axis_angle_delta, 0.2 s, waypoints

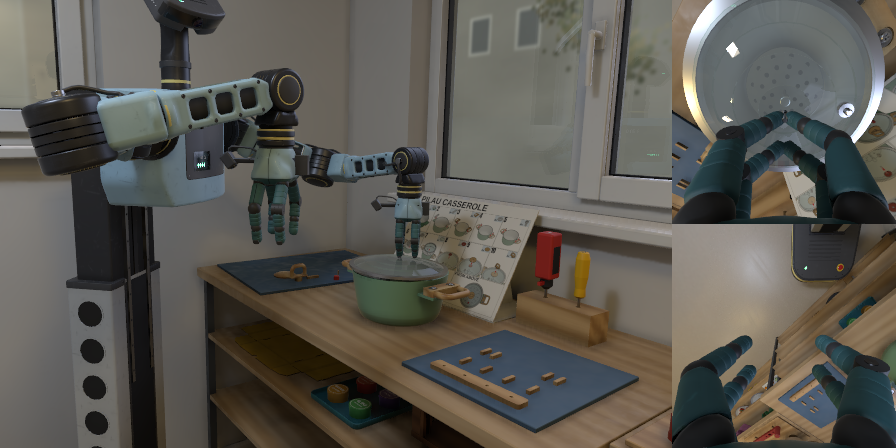R 355 -279 289, 0 0 -100, 0 100 0, 65, tips 19 -41 131, 19 40 131, -19 40 131, -19 -40 131. L 547 200 164, 0 0 -100, 2 100 0, 0, tips 19 8 131, 19 -7 131, -19 -5 130, -19 5 130. Base. Camera 602 -1122 446, -17 97 -16, 98 18 1

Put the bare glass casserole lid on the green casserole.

right position: 0.0 0.0 0.0; thumb: 0.0 0.0 0.0; index: 0.0 0.0 0.0; middle: 0.0 0.0 0.0; ring: 0.0 0.0 0.0
left position: 0.2 0.0 0.0; thumb: 0.0 -1.4 -0.7; index: 0.0 2.3 -1.3; middle: 0.0 1.9 -1.1; ring: 0.0 -1.9 -1.0
base: 0.0 0.0 0.0
